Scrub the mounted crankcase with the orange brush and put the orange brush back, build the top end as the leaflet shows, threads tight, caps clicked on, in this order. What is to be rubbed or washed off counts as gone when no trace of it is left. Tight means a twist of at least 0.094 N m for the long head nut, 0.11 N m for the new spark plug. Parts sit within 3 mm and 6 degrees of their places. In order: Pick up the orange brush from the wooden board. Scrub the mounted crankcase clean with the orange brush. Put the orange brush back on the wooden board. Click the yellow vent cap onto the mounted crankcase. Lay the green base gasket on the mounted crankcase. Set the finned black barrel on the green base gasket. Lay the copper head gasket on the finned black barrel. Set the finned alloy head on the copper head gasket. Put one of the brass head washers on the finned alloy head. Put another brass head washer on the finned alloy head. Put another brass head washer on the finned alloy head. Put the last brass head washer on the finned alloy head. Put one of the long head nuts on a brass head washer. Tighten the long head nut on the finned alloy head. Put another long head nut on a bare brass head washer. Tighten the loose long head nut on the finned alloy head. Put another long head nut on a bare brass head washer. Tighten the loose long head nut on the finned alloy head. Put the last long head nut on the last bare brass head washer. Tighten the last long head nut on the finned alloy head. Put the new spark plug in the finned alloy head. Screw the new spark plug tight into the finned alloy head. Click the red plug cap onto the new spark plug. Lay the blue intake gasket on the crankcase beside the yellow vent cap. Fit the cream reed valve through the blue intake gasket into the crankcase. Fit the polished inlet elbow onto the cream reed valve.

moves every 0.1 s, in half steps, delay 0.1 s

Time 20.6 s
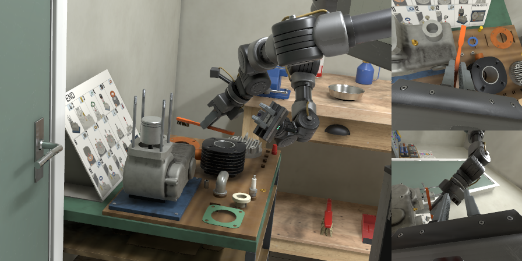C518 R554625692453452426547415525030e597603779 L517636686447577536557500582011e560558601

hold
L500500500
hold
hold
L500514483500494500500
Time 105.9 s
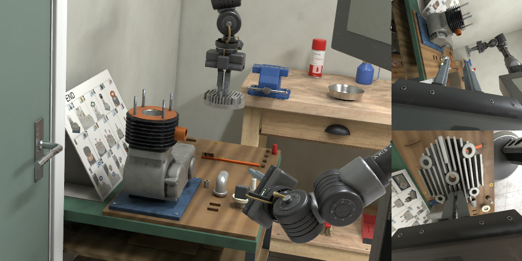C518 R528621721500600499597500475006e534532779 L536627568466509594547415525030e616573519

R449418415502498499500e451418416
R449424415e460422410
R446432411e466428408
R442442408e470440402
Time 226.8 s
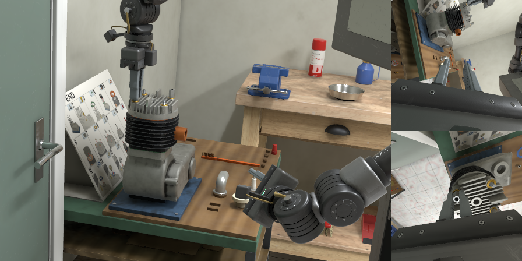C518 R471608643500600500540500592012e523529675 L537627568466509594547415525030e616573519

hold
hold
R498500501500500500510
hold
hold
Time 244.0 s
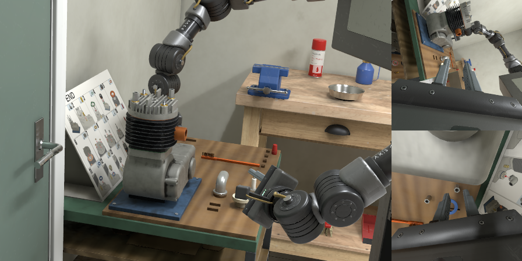C518 R487669710500600500401500483028e517554739 L537627568466509594547415525030e616573519

R500524500
R501540502500498500500
R500548500
R500544500499498503500
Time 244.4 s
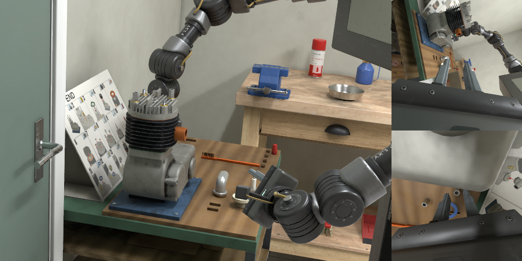C518 R487676710501600500402501482028e518560736 L537627568466509594547415525030e616573519

R500532500
R501516502
R502506499
hold
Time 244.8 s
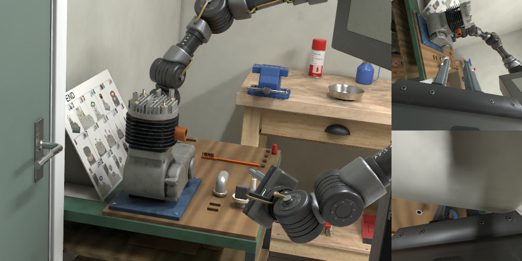C518 R487680710500600499402499482028e519563735 L537627568466509594547415525030e616573519

R500500500502500499472
hold
hold
hold
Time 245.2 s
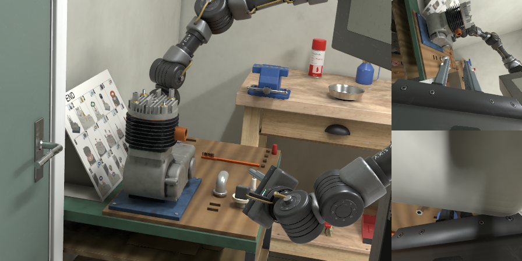C518 R487680710500600500402500482012e519563735 L537627568466509594547415525030e616573519

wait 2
R500486500
R500468500500498500500
R500446500498484501500
R500434500500468500500
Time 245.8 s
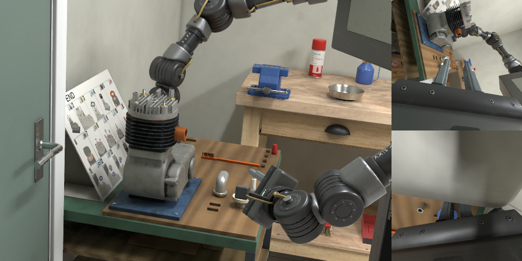C518 R487677710500600500402500481012e518559738 L537627568466509594547415525030e616573519

R501428502499446498500e492446531
R499428498499430498500e492450524
R500430496500420500500e494454524
R498430488500418500500e495450515
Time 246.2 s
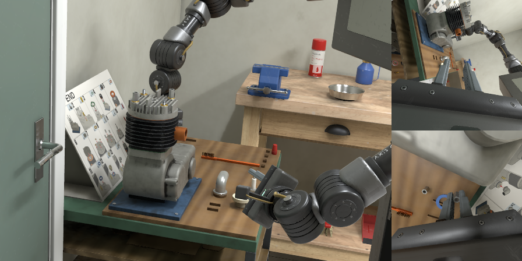C518 R487663710500600500416500446012e517548743 L537627568466509594547415525030e616573519

R497434480500418500500e492452501
R494438472500420500500e490460491
R491442465502418499500e490464480
R488442457500418500500e487460471
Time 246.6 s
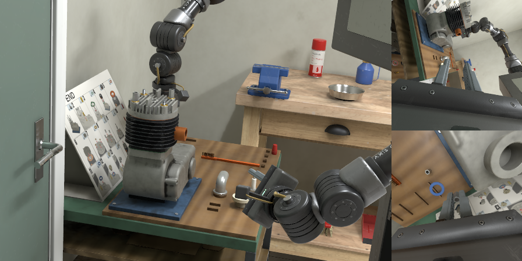C518 R486650706500600500457499410012e516540743 L537627568466509594547415525030e616573519

R488444456500418500500e489464470
R489444455500418500500e492468473
R491444454500418500500e490462467
R489444455500418500500
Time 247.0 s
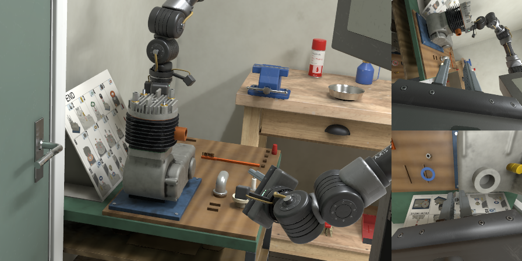C518 R483639698500600500511500401012e514533737 L537627568466509594547415525030e616573519

R489444455500418500500e493456464
R489444455500420500500e496470467
R489444455500420500500
R488444456500418500500
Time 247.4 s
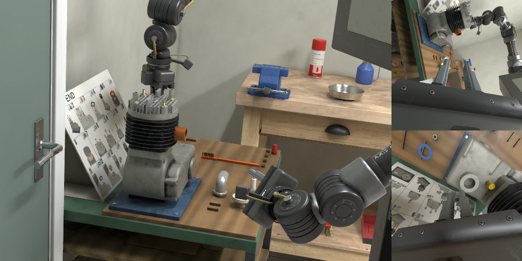C518 R482628689500600500561500421012e513525730 L537627568466509594547415525030e616573519

R490444457500418500500e499468462
R489444455500418500500
R489444455500418500500
R488444456502418499500
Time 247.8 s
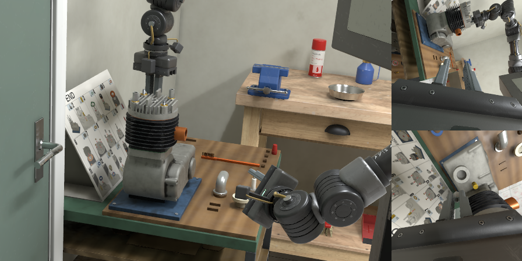C518 R479618680500600500593500464012e513518722 L537627568466509594547415525030e616573519

R488442456500418500500e505466456
R489442455500418500500
R489444455500418500500e507472457
R488444456500418500500e508472454
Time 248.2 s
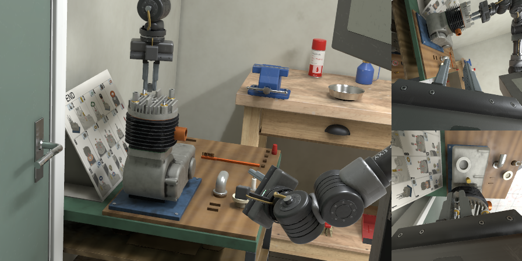C518 R477607671500600500598500518012e514511714 L537627568466509594547415525030e616573519

R488450457500422500500
R490456463500430500500
R493472471500444500500
R496488478500460500500
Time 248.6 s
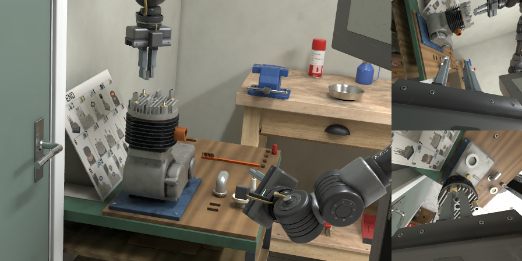C518 R475598664500600500581500559012e516507707 L537627568466509594547415525030e616573519

R498506490500480500500
R499518496500492500500
R498520501
R501514502
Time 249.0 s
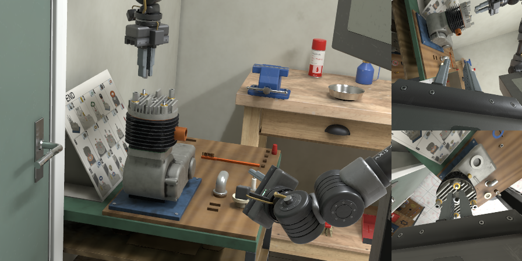C518 R475599661500600500568500573012e516507703 L537627568466509594547415525030e616573519

R500504500
hold
hold
R501500502
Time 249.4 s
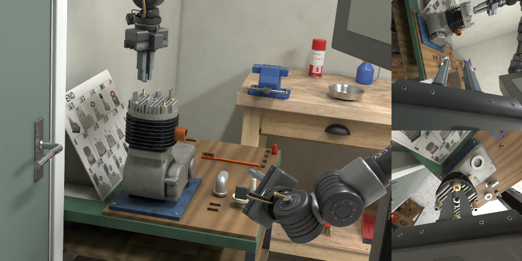C518 R475600661500600500568500573012e516508703 L537627568466509594547415525030e616573519

hold
hold
R500506500
R500514500
